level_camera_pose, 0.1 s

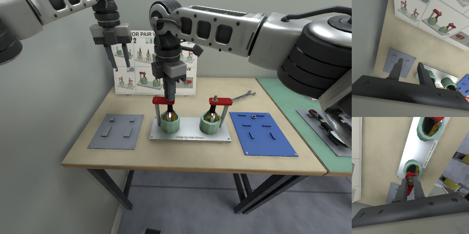R -20 262 373, 0 100 0, 52 0 -86, 16. L -202 210 499, 0 100 0, 99 0 14, 39. Base. Head 8 44. Camera 421, 0 70 72, 100 0 0
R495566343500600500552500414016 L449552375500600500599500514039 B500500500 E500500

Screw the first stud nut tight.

R495566343500600500506500400000 E499500
